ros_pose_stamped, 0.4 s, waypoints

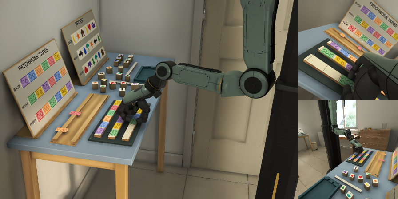R 464 26 814, 0 0 -100, 98 22 0, 9, tips 22 35 128, 24 75 130, 8 52 84, -13 50 75. Base. Camera -183 1212 1565, 40 -81 -43, -89 -45 3
pose: {position: {x: 0.4638, y: 0.0262, z: 0.8143}, orientation: {x: -0.624, y: -0.782, z: 0.001, w: 0.001}}
gripper: {position: 0.0093}
thumb: {thumb_x: 0.0221, thumb_y: 0.0350, thumb_z: 0.1284}
index: {index_x: 0.0239, index_y: 0.0746, index_z: 0.1300}
middle: {middle_x: 0.0082, middle_y: 0.0523, middle_z: 0.0837}
ring: {ring_x: -0.0132, ring_y: 0.0495, ring_z: 0.0747}
base: {forward: 0.0000, left: 0.0000, turn_left: 0.000}

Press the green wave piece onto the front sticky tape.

pose: {position: {x: 0.4638, y: 0.0261, z: 0.8141}, orientation: {x: -0.624, y: -0.782, z: 0.002, w: 0.001}}
gripper: {position: 0.0184}
thumb: {thumb_x: 0.0221, thumb_y: 0.0293, thumb_z: 0.1284}
index: {index_x: 0.0229, index_y: 0.0826, index_z: 0.1301}
middle: {middle_x: 0.0082, middle_y: 0.0523, middle_z: 0.0872}
ring: {ring_x: -0.0132, ring_y: 0.0485, ring_z: 0.0772}
